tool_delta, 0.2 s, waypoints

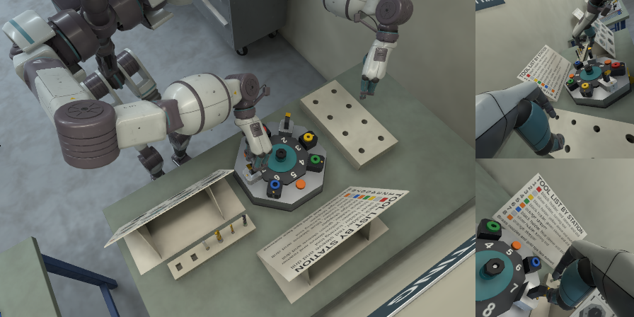R -17 972 490, -21 96 -20, 48 -7 -87, 11, tips 22 35 153, 23 80 155, 9 54 92. L 366 931 738, 0 100 -1, 25 1 97, 24, tips 22 -27 153, 22 -89 155, 8 -54 92. Base. Camera 1164, -6 89 46, 100 7 0

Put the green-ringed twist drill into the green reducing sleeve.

R494536502504500510500t499499500i500500500m500500500 L499500500t500500500i500500500m500500500 B500500500
